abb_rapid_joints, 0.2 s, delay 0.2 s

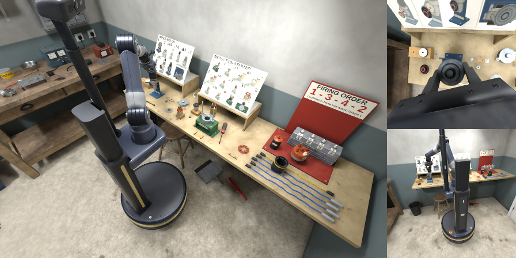R joints -45 31 81 -14 46 33, 473 358 1061, 39 14 -91, 33 -94 -1, 56. Torso joints 537. Base. Camera -321 -719 1771, 53 44 -73, 63 -77 0
MoveAbsJ [-44.9,31.0,81.2,-13.6,46.3,33.3], vmax, fine, tool0;
g_MoveTo 56.2;
Set_torso [536.5];
Set_base [0.0,0.0,0.0];

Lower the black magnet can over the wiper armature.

MoveAbsJ [-45.0,32.1,81.8,-14.5,45.3,34.1], vmax, fine, tool0;
g_MoveTo 46.1;
Set_torso [535.4];
Set_base [0.1,0.0,0.0];
